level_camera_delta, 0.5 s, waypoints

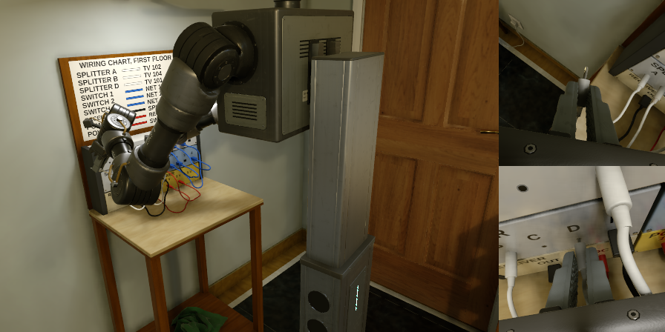R -436 531 1368, -51 71 49, 70 0 72, 11. L -512 415 1150, -55 82 19, 33 0 94, 11. Base. Camera 656, -1 35 94, 100 3 0

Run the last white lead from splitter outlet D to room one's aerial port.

R490500510500500500489 L499502500500500500489 B500500500
